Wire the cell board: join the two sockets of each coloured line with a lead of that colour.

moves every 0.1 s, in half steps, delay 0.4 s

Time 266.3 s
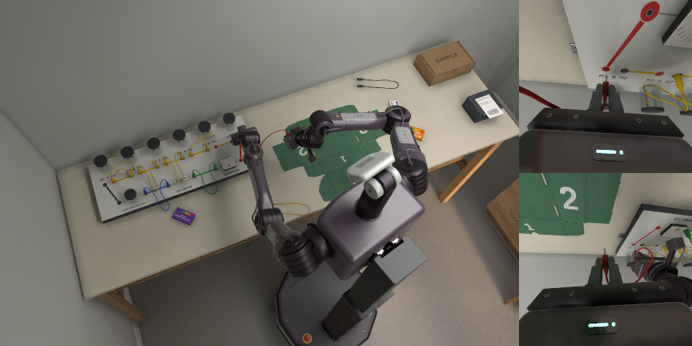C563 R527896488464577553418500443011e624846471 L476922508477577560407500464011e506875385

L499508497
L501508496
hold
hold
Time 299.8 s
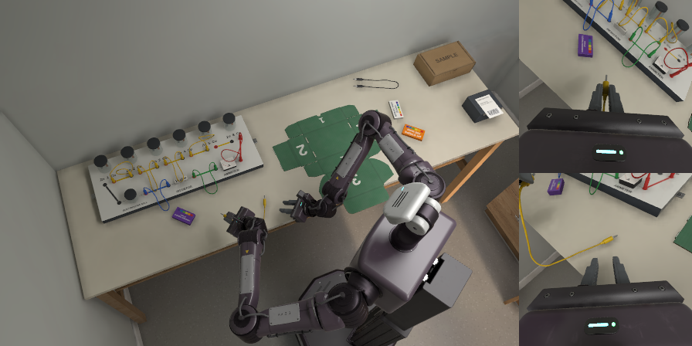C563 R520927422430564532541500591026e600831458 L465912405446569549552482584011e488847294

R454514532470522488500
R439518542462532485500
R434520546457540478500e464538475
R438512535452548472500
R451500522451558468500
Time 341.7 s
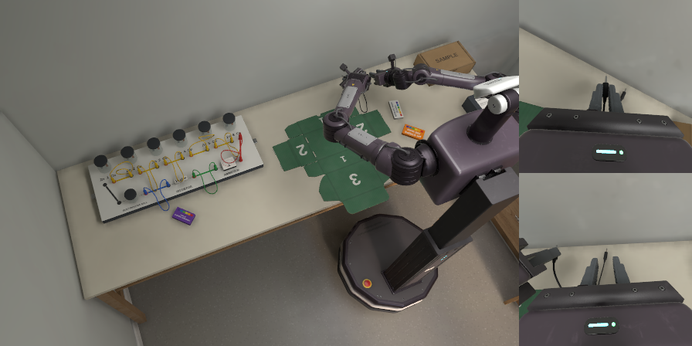C563 R630907579469564570592500540027e731856517 L598913576488572568575461554010e567844463

R501502498500514500500 L490496492
R499510497500526500503 L478494485
R494528493500518500500 L468494479
R493544495 L465494475
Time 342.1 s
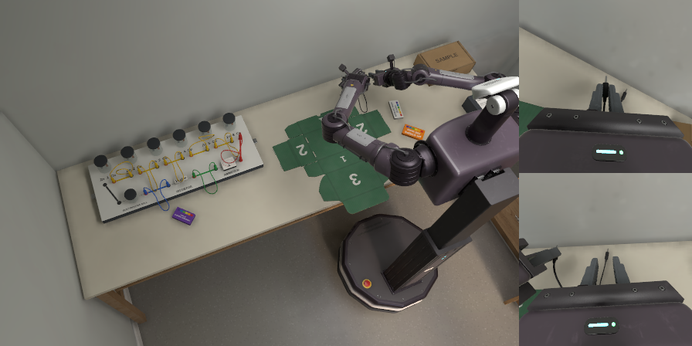C563 R629907578469564570592500540027e731856517 L598913575488572569575461554010e567844463

R494558498 L479494483
R494564498 L494496493
R497556497
R499542497
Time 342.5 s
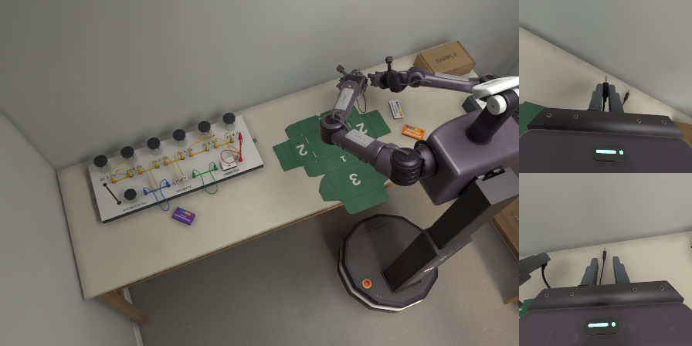C563 R629912578478565573596500528030e725858516 L592912572488572569575461554010e562843459

R499524497
R500510496
hold
hold
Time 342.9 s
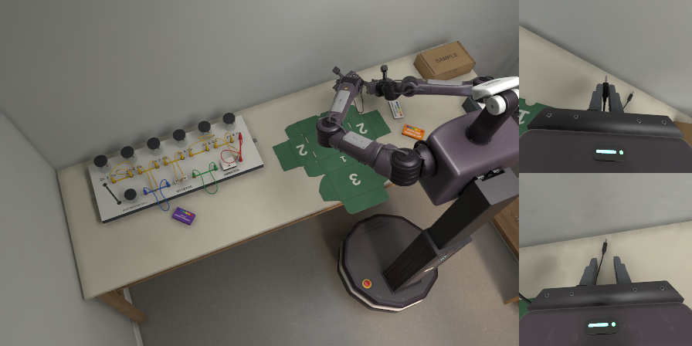C563 R627925578478564573596500528030e722859515 L591912571488572569575461554010e561843458

hold
hold
hold
L503498499
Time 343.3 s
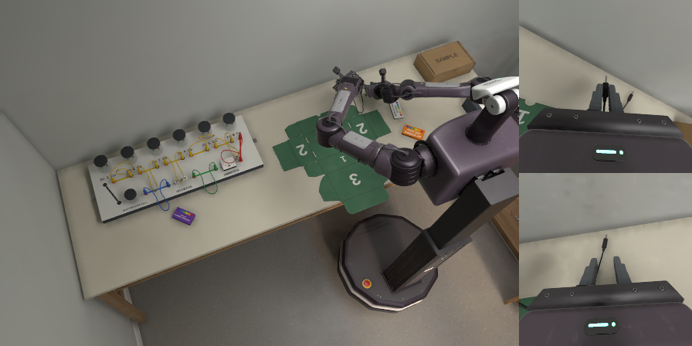C563 R627927578478564573596500529030e721860515 L591911571488572569575461554010e561843458

hold
hold
L501498498
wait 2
R499500502
R498504510
R493512523
R490522537
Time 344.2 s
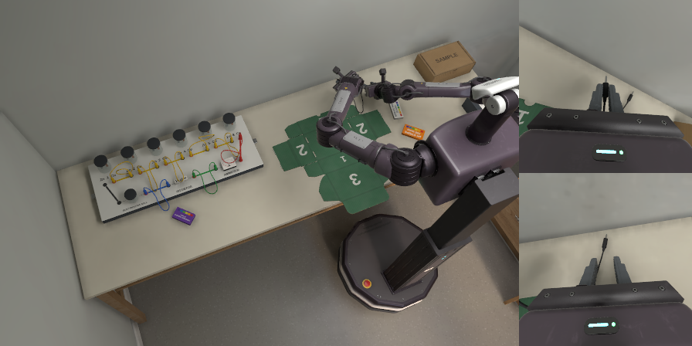C563 R627927578478564573596500529030e721860515 L591912571488572569575461554010e561843458

R486530546
R486532552
R488528547
R490524537
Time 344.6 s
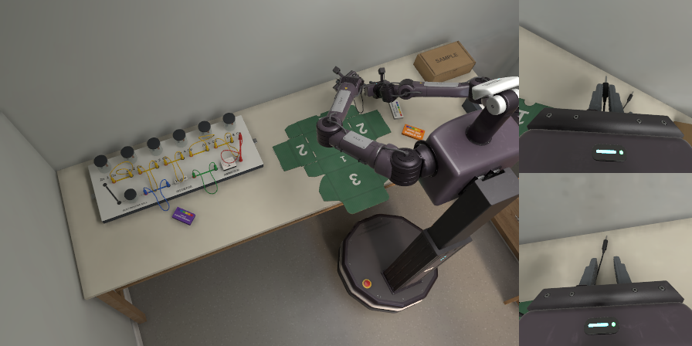C563 R626929581478564573596500528030e719860515 L591911571488572569575461554010e561843458

R495514524
R498504510
hold
hold
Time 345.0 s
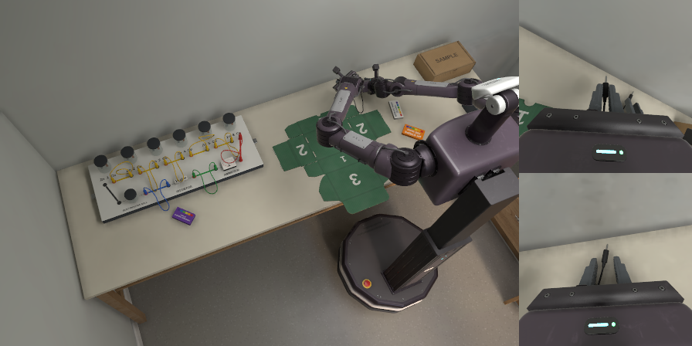C563 R622937593478565573596500528030e704861513 L591912571488572568575461554010e561843458

hold
R503500499500502500470
hold
R503500497500500500500
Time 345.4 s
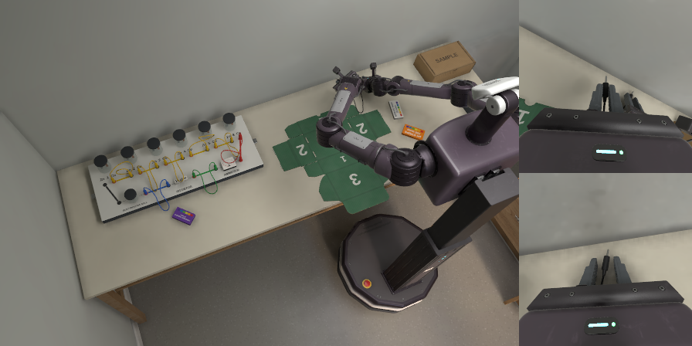C563 R621938596478564573596500529030e702861512 L591911571488572569575461554010e561843458

hold
hold
hold
hold
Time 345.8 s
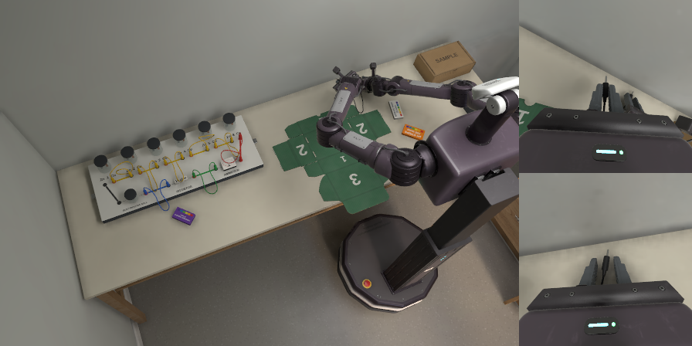C563 R621938596479564574596500528018e702861512 L591911571488572569575461554010e561843458

hold
R503488499
R503472499
R503440499
R503416497499502504500 L503496497501498498500
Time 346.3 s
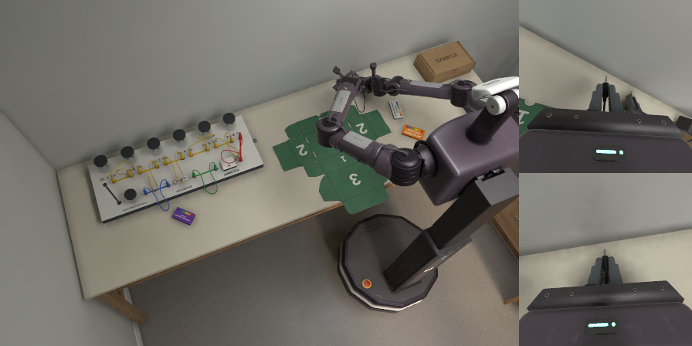C563 R621938596479564574596500528011e702861512 L591912571488572569575461554010e561843458

R507418498493516517500 L503494499503488488500
R511436498488532532500 L504492500503474475500
R516454502483550549500 L506490502505460461500
R522468504479564565500 L509484506506450451500
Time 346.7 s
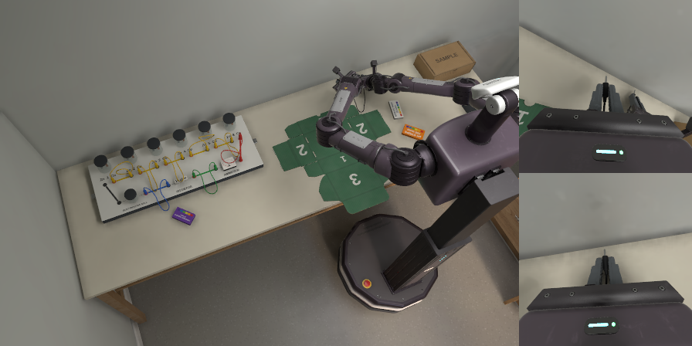C563 R622929596479564573596500528011e708857516 L591912571488572569574461554010e561843458

R525474503477570570500 L510482508506444446500
R526472504477572570500 L510482506507442445500
R526472504477574569500 L510482506506442446500
R525472503479574569500 L508480507506442446500
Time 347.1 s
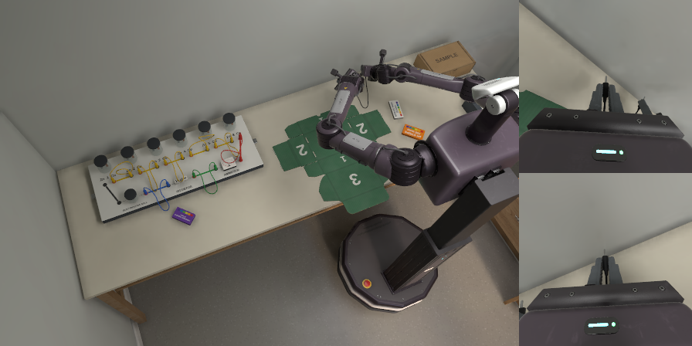C563 R624917596480566573597525504011e712859515 L591910572489572568555447565010e562846457

R525472503480574567500 L508480507506444446500
R526472504480576567500 L509482506506442446500
R525472503483576566500 L510482506506442446500
R525472503483578566500 L510482506506442446500
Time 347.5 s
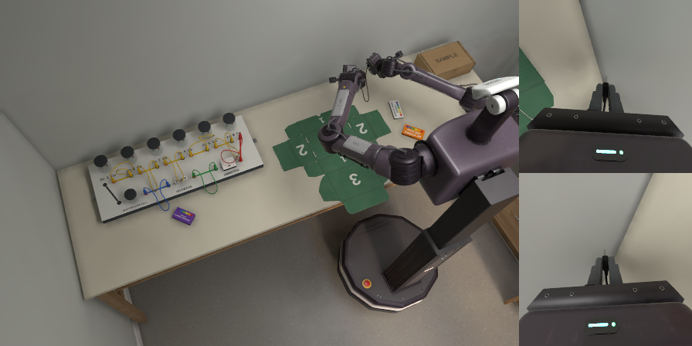C563 R630911598484570570549567444011e714871507 L593906574490574566489433573010e567855457

R525470503483578564500 L509480506505442448500e532520511
R525472503483578564500 L508480507505440448500
R525472503486580563500 L508482507505440448500
R525472503487578561500 L510482506504442450500
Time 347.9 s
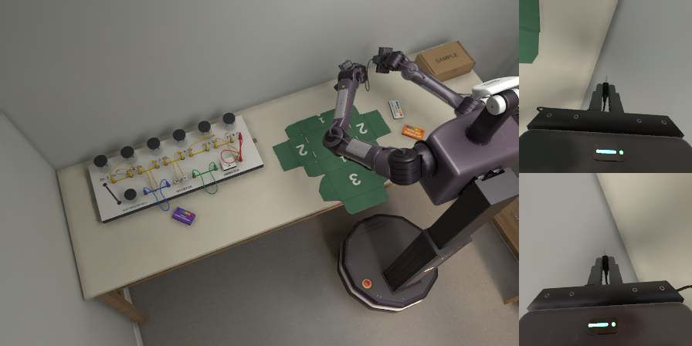C563 R635906599487572568482566427011e711876502 L595903576491575566440444556010e572860458

R521476502489566551500 L509484504503452458500
R515484500492550538500 L506490502504464467500
R506490500496528520500 L502494501503480482500
R503496499500510506500
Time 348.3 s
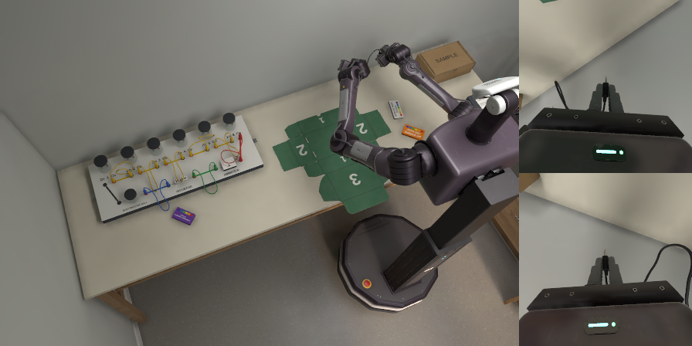C563 R641899600491575565412525459011e702878497 L597898578492576564403480512010e582867459

L501496498500498500500
hold
hold
hold
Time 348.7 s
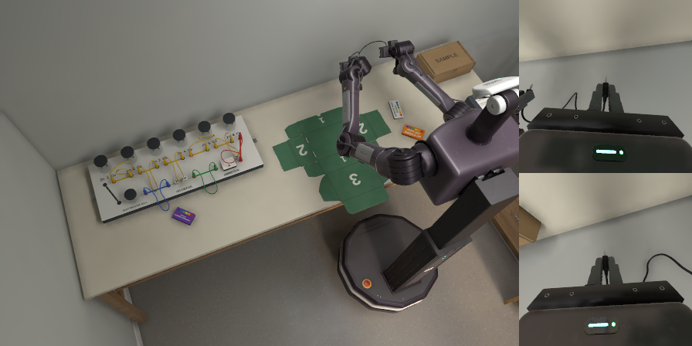C563 R643896601493577564401500489011e699877497 L598897579493577564401500489010e586869459

B500503502
B501510506
B503521512
B504533518
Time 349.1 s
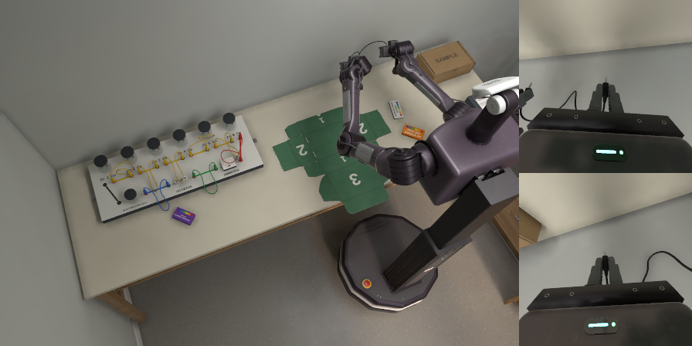C563 R643897601493577564401500489011e699877497 L598897579493577564401500489010e586869460

B505543524
B505550528
B506555531
B506558532
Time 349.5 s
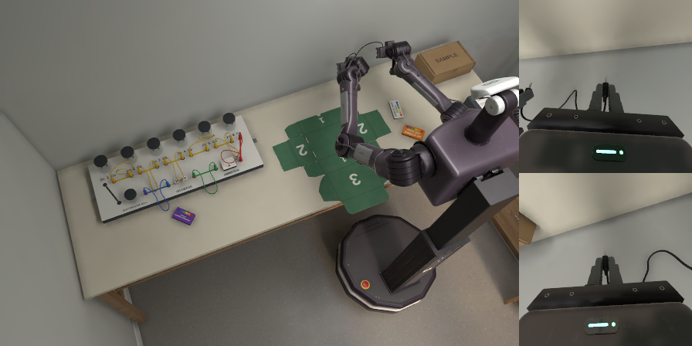C563 R634897599491577563401499486011e688877495 L589896576490577563401499486010e576869454

B506558532
B505556532
B505553530
B505548527
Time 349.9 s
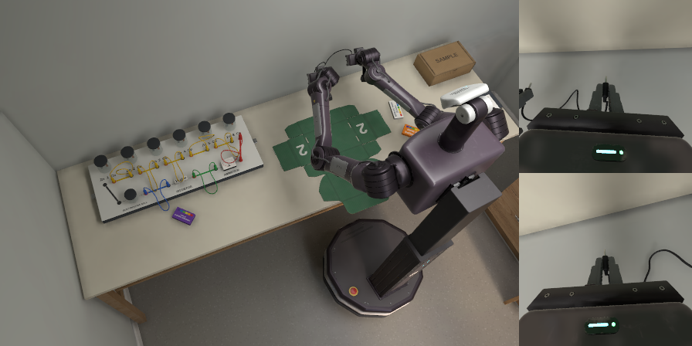C563 R593897587486577563403500477011e657877490 L550897561485577562403500477010e549869438

B504541523
B503531518
B503521512
B502510505
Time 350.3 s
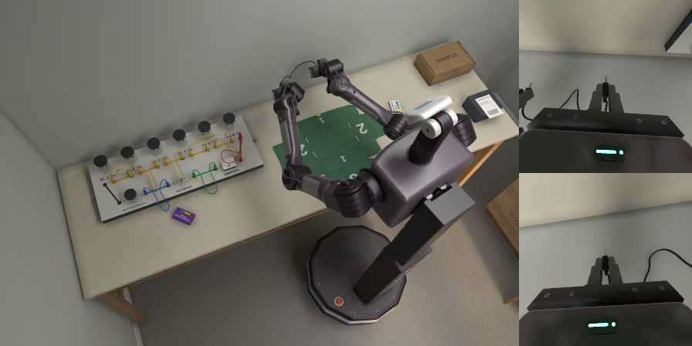C563 R557897573480577561405500469011e634877483 L517897543480577561405500469010e530869424

B502505503
B505511507
B509523514
B514535521
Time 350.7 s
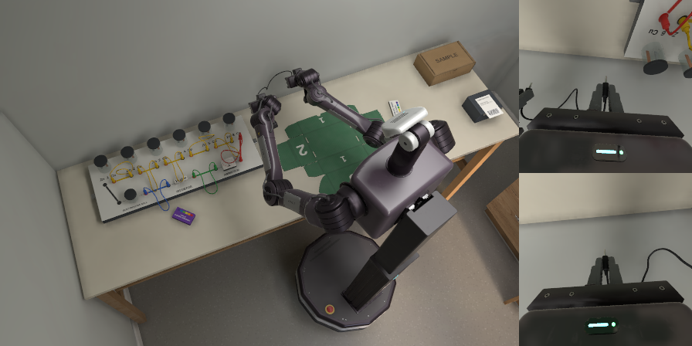C563 R533896562477577560407501464011e615877476 L495897529477577560407500464010e515869411

B517545527
B519553532
B521557534
B522558534
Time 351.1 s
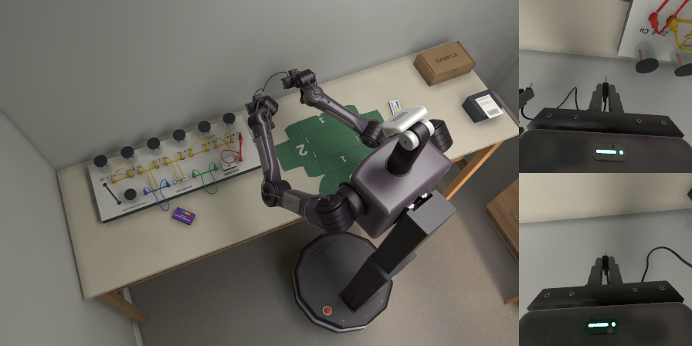C563 R524897559474577559408499461011e601877474 L486896525474577559408499461010e504869405

R508496500 B521556534
B520553533
B519549530
B516543526
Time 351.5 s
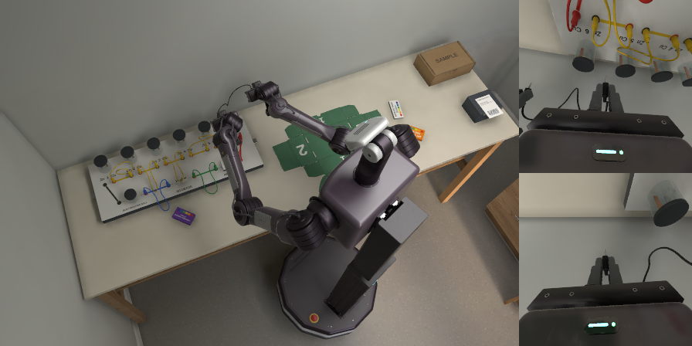C563 R485897543470577557412500453011e576877467 L450897506470577556412500453010e485869390

B513534521
B509523514
B505512507
B503505503
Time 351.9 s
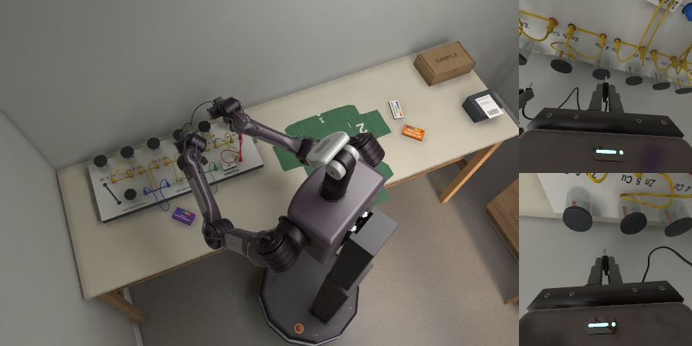C563 R442896519464577553418500443011e538877453 L412897479464577553418500443010e456869366

B507508506
B514518513
B521529521
B527538527
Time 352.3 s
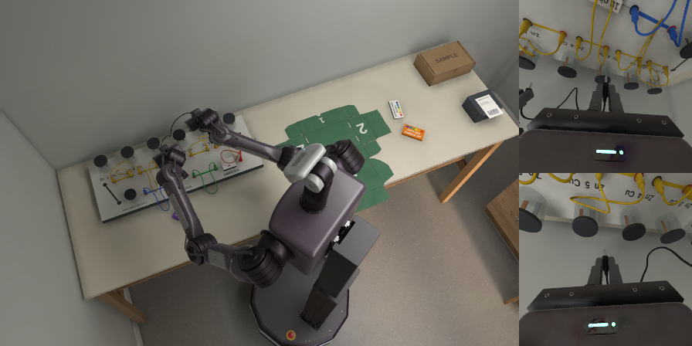C563 R428896510462577552420501440011e529877449 L399897469462577551420500440010e450869360

B532546531
B535550533
B536551535
B535549535
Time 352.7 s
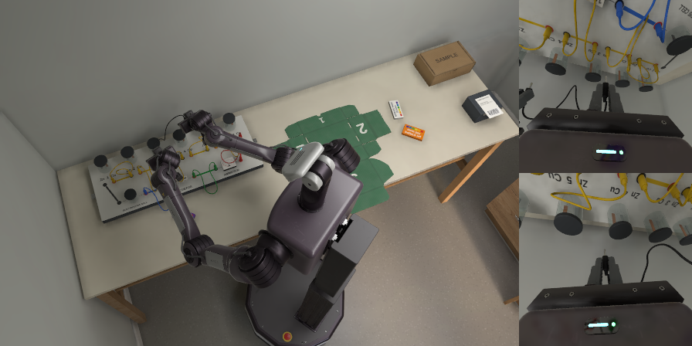C563 R411897503459577549423499436011e509876444 L385896460459577549423499436010e436869350

B534547533
B531543530
B527538526
B521530521
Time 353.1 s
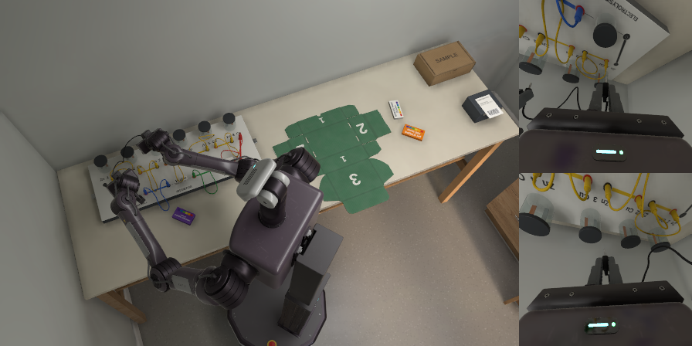C563 R370897478454577545430500429011e476877431 L348897433454577545430500429010e412869330

B515520515
B508510508
hold
hold
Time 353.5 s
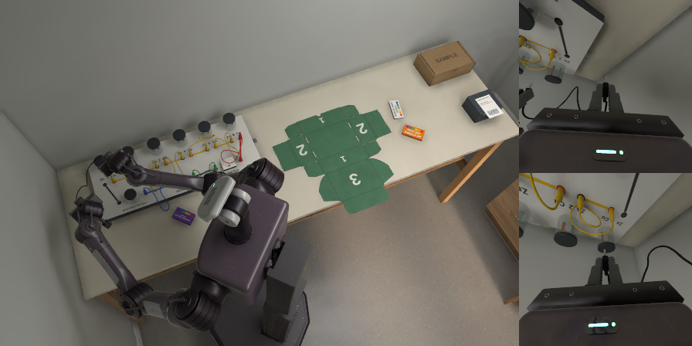C563 R339897454451577541436501423011e450877419 L321897407451577541437500423010e396869312

hold
hold
hold
hold
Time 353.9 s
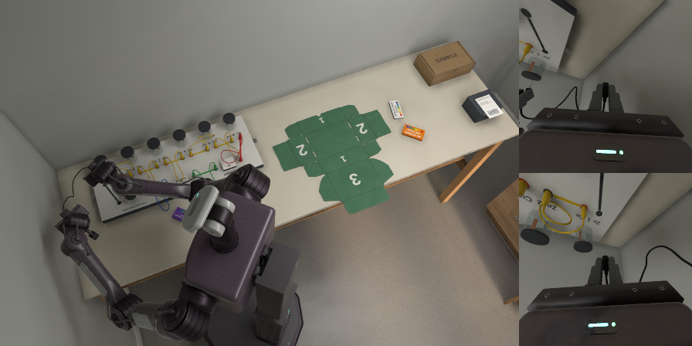C563 R333896449450577540438500421011e447877417 L316897402449577540438500421010e393869310

hold
hold
hold
hold
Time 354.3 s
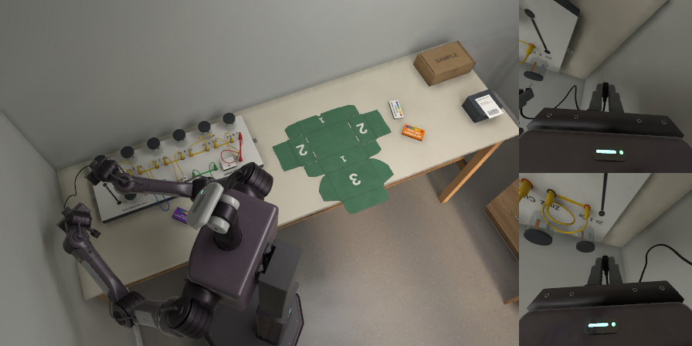C563 R333897449450577540438500421011e446877416 L316897402449577539438500421010e393869310

hold
hold
R501502497
R502510499
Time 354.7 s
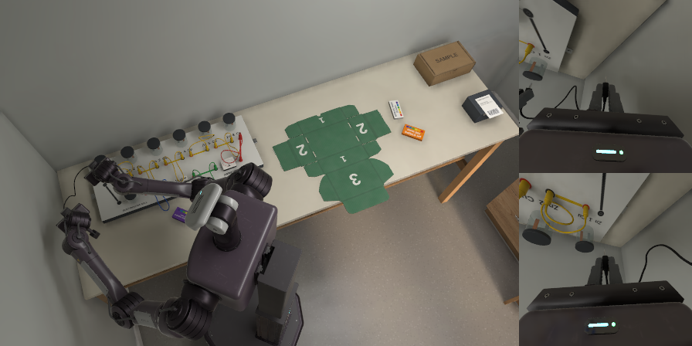C563 R333896449450577540438500421011e446877416 L316897402449577539438500421010e393869310

R502528499
R502544499
R500558500
R498566501
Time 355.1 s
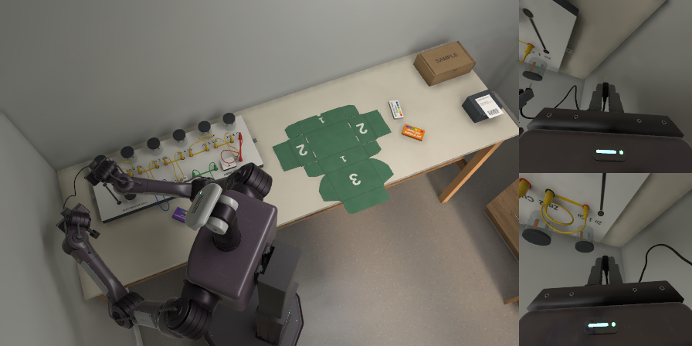C563 R333897449450577540438500421011e446877416 L316897402449577539438500421010e393869310

R499566498
R500562500
R500546500
R502530499
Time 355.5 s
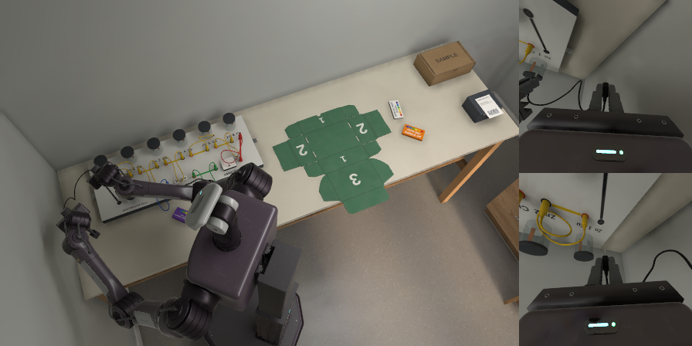C563 R332908450450577540438500421011e447879413 L316897402449577539438500421010e393869310

R504514498
hold
hold
hold
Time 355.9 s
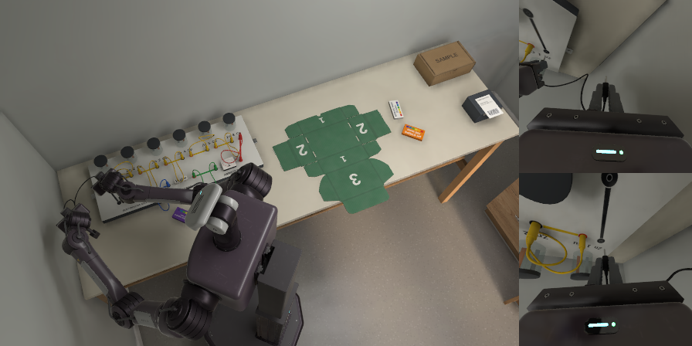C563 R331921450450577540438500421011e448879411 L316897402449577539438500421010e393869310

R502500506
R502502510
R505508511
R504512509
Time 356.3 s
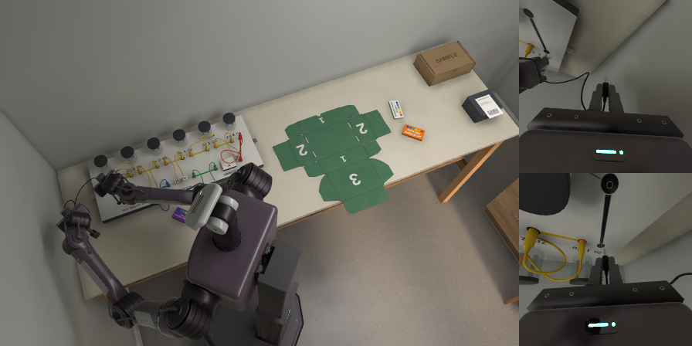C563 R332922450450577540438500421011e448880411 L316897402449577539438500421010e393869310

R504516505
R503514501
R504510498
R504504498
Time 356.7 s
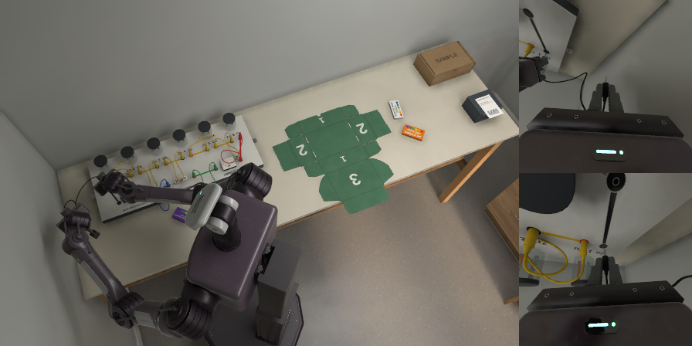C563 R332925452450577540438500421011e448879411 L316897402449577539438500421010e393869310

hold
hold
R502510499
R502516499
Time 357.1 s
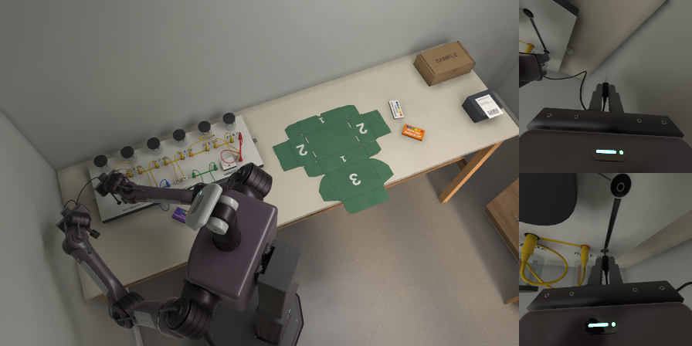C563 R332927452449576540438500421011e448879411 L316897402449577539438500421010e393869310

R504528498
R503538501
R504536500
R504542500
hold
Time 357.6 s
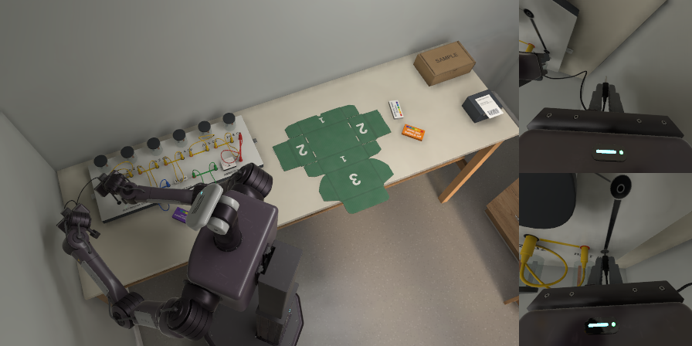C563 R332927452449576540438500422011e447879411 L316896402449577540438500421010e393869310

hold
R504522498
R504514498
R504504498
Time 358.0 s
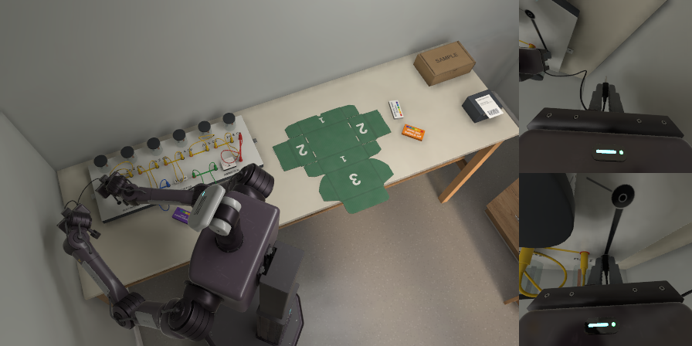C563 R332930452448574541438500422011e447879410 L317896402449577540438500421010e393869310

R504494498
R504492498
hold
hold
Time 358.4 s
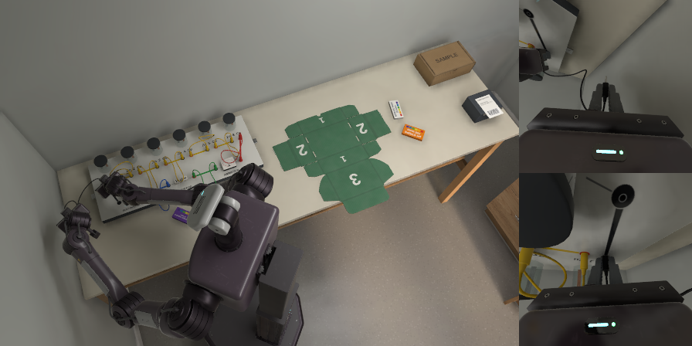C563 R332930452449576541438500422011e447879411 L316897402449577539438500421010e393869310

R504494498
R504496498500500500510
R504498498500500500509
hold
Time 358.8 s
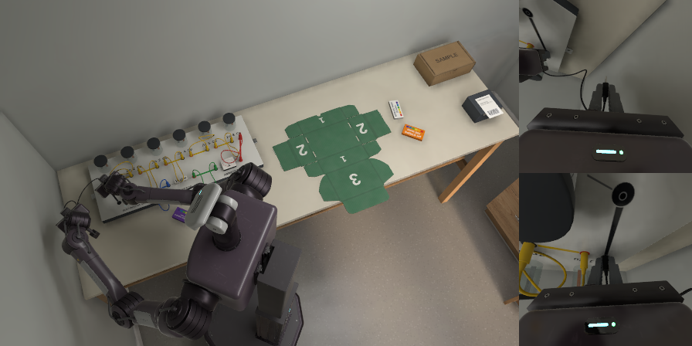C563 R332930452450577540438500421011e447879411 L316897402449577539438500421010e393869310

hold
R504496498
R507490497
R514478492
R524460485 L504498500
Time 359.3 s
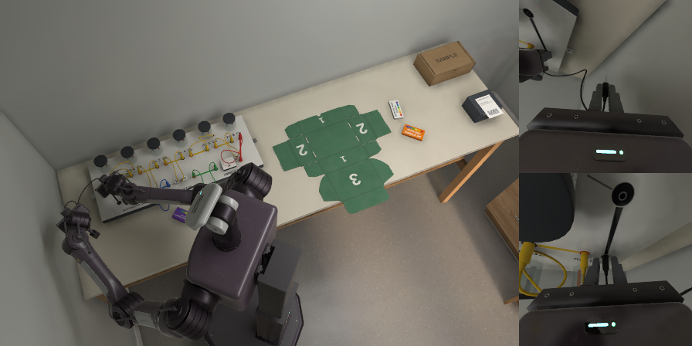C563 R332930452450577540438500421021e447879411 L316897402449577539438500421010e393869310

R534446483 L511498504500504500500
R547448504 L528502520497520499500
R559454531 L550508540497536497500
R570454551 L571512559497548497500
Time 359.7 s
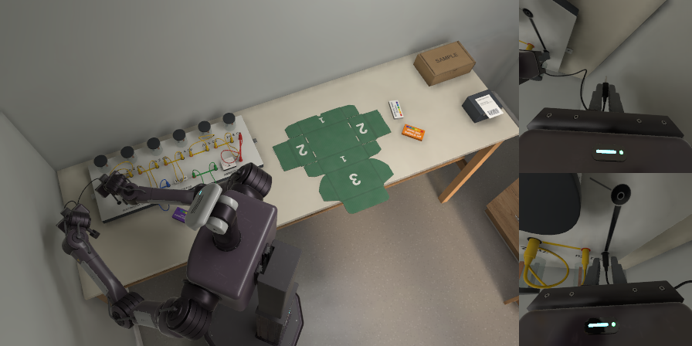C563 R334925450450577540438500421020e450881411 L316897402449577539438500421010e393869310

R572448561 L588514573497556497500
R545446550 L594516577499558498500
R517452534 L593520573504556498500
R501468517 L578528560504550500500
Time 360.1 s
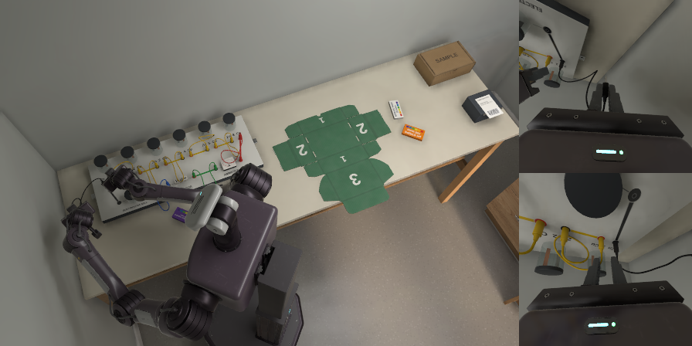C563 R346914455450577540438500421020e460887414 L326899410462578549421499439010e394869313

R498488505500500500500 L559536546505544502500
R499496498 L535550526504526500500
L514560507502510499500
L506562498
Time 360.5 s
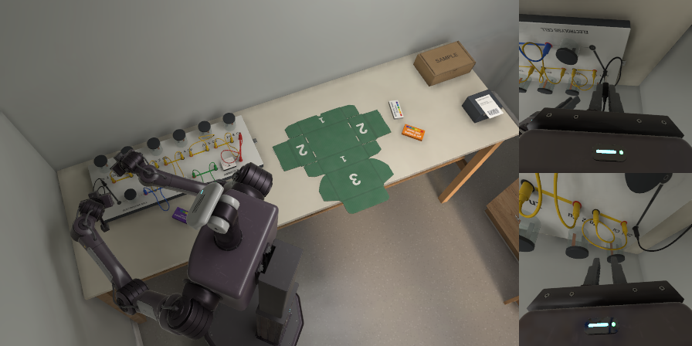C563 R352904464449577540438500421020e463887417 L345904427485578561403500477010e395867321

L503554497
L503536497
L503516497
L501504497
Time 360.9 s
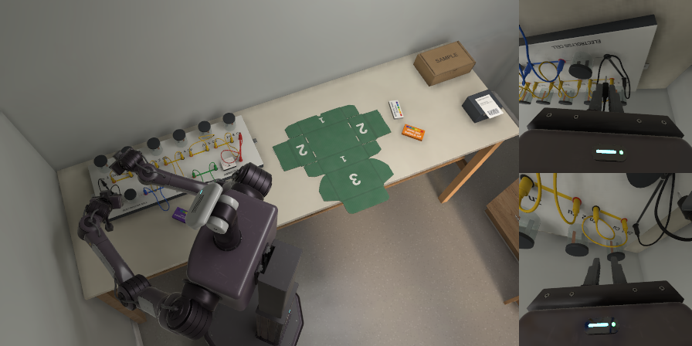C563 R352904464449577540438500421020e462887417 L350917431494577563401500490010e397868323

hold
hold
hold
hold
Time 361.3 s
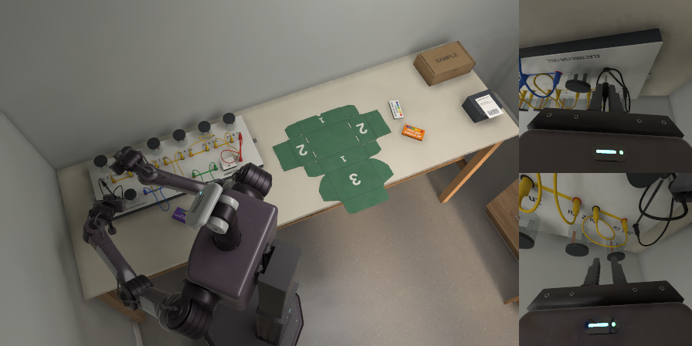C563 R352904464449577540438500421020e462887417 L350922431493577563401500489010e398868323

L502498495
hold
R501496497 L502498495
hold
R501498497
hold
L503498497
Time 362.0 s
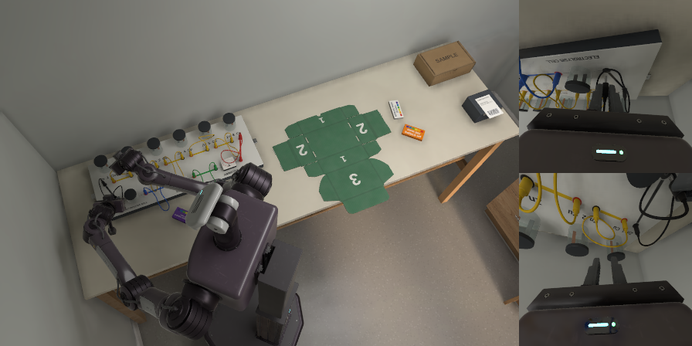C563 R352904464449577540438500421020e462887417 L350922431493577563401500489010e398869323

L506498489
L511498480
L515498470
L517500464
L512510473
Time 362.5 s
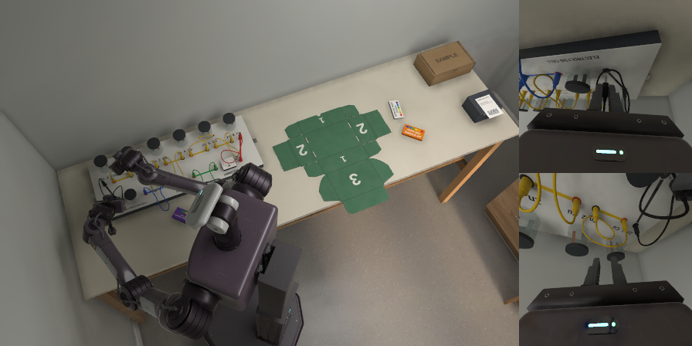C563 R352904464449577540438500421020e462887417 L350922430493577563401500489010e398869323

L505516487
L501512497
L500508500
L500502504
